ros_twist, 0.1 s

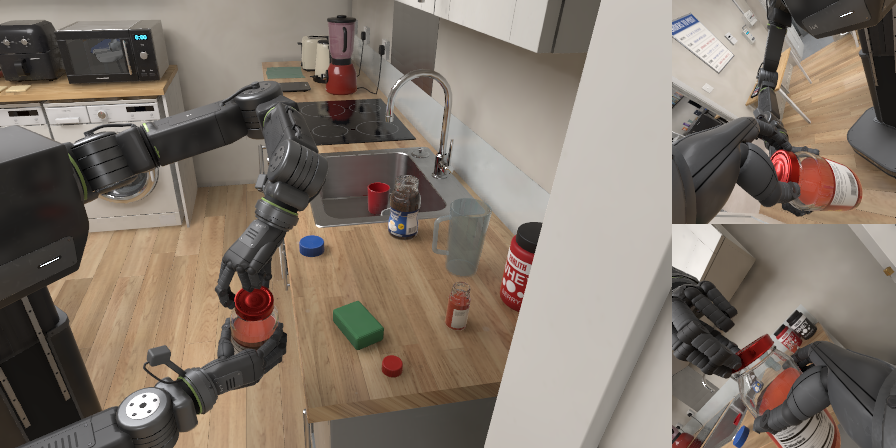R 445 195 157, -51 86 0, 86 51 -2, 67, tips 16 0 105, 15 80 105, 2 79 105, -11 78 102, -23 75 92. L 437 199 226, 0 -1 -100, 16 99 -1, 42, tips 8 -14 104, 21 -64 105, 8 -74 106, -9 -36 47, -18 -35 43. Camera 875 -180 680, -50 70 -51, 81 58 0

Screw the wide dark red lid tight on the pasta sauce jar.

right_twist: {linear: {x: 0.000, y: 0.000, z: 0.000}, angular: {x: 0.00, y: 0.00, z: 0.00}}
right_gripper: {position: 0.052}
right_thumb: {thumb_x: -0.022, thumb_y: -0.002, thumb_z: 0.000}
right_index: {index_x: 0.000, index_y: 0.000, index_z: 0.000}
right_middle: {middle_x: 0.000, middle_y: 0.000, middle_z: 0.000}
right_ring: {ring_x: 0.000, ring_y: 0.000, ring_z: 0.000}
right_little: {little_x: 0.000, little_y: 0.000, little_z: 0.000}
left_twist: {linear: {x: 0.000, y: 0.000, z: 0.000}, angular: {x: 0.00, y: 0.00, z: 0.00}}
left_gripper: {position: 0.050}
left_thumb: {thumb_x: 0.005, thumb_y: 0.024, thumb_z: -0.002}
left_index: {index_x: 0.001, index_y: -0.018, index_z: 0.000}
left_middle: {middle_x: 0.001, middle_y: -0.014, middle_z: 0.001}
left_ring: {ring_x: 0.000, ring_y: 0.000, ring_z: 0.000}
left_little: {little_x: 0.000, little_y: 0.000, little_z: 0.000}
